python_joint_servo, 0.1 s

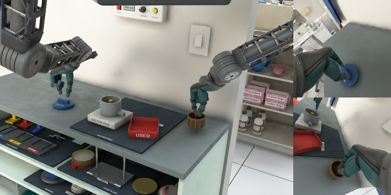R joints -41 63 -37 127 -36 -46 88, 188 -258 939, 1 0 -100, 100 9 1, 2, tips 15 35 124, 16 58 125, 6 45 63, -10 43 56. L joints 15 13 -41 79 -17 -74 79, 529 156 920, 0 0 -100, -82 -58 0, 13, tips 15 -27 125, 15 -68 127, 6 -43 77, -10 -40 67. Torso joints 613. Base. Camera -750 298 1422, 86 -33 -38, -34 -94 4
right.servo_j([-0.707, 1.102, -0.649, 2.215, -0.626, -0.804, 1.528])
right.gripper.move(0.002)
right.move_thumb(0.015, 0.035, 0.124)
right.move_index(0.016, 0.058, 0.125)
right.move_middle(0.006, 0.045, 0.063)
right.move_ring(-0.010, 0.043, 0.056)
left.servo_j([0.270, 0.223, -0.708, 1.382, -0.295, -1.285, 1.372])
left.gripper.move(0.013)
left.move_thumb(0.015, -0.027, 0.125)
left.move_index(0.015, -0.068, 0.127)
left.move_middle(0.006, -0.043, 0.077)
left.move_ring(-0.010, -0.040, 0.067)
torso.move(0.613)
base.move(0.000, 0.000, 0.000)

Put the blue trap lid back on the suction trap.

right.gripper.move(0.000)
right.move_thumb(0.017, 0.047, 0.121)
right.move_index(0.018, 0.047, 0.122)
right.move_ring(-0.010, 0.042, 0.057)
left.gripper.move(0.070)
left.move_thumb(0.015, 0.008, 0.124)
left.move_index(0.017, -0.100, 0.126)
left.move_middle(0.004, -0.080, 0.123)
left.move_ring(-0.012, -0.067, 0.117)
